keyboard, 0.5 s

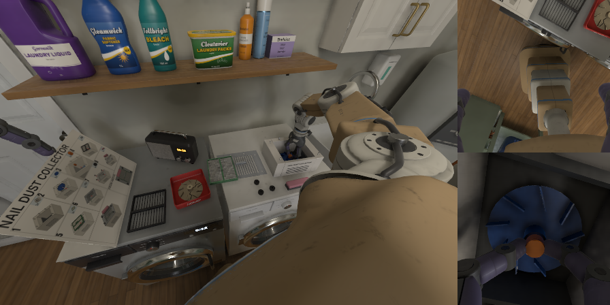R 334 586 582, 0 100 0, 40 0 -91, 12, tips 0 -13 145, 0 15 145. L -340 159 121, 0 100 0, 71 0 71, 126, tips 0 75 146, 0 -74 147. Base. Head -45 44. Camera 645, 0 70 72, 100 0 0

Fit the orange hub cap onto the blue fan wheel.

R> d1 r4 x11
